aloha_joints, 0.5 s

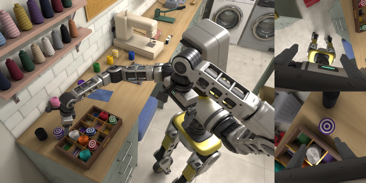R joints 81 38 -78 59 -109 77 26, 633 -329 114, 30 -7 -95, -11 -99 4, 73. L joints 157 26 -102 93 -29 105 -111, 267 83 482, 0 0 -100, 0 -100 0, 110. Torso joints 470. Base. Camera 582 379 993, -34 -61 -71, -88 48 1
[2.746, 0.451, -1.787, 1.621, -0.501, 1.841, -1.936, 1.00, 1.411, 0.669, -1.362, 1.024, -1.903, 1.340, 0.458, 0.66, 0.470, 0.000, 0.000, 0.000]

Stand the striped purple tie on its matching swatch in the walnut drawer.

[2.746, 0.451, -1.787, 1.620, -0.501, 1.841, -1.936, 1.00, 1.348, 0.769, -1.358, 1.147, -2.075, 1.099, 0.669, 0.66, 0.470, 0.000, 0.000, 0.000]
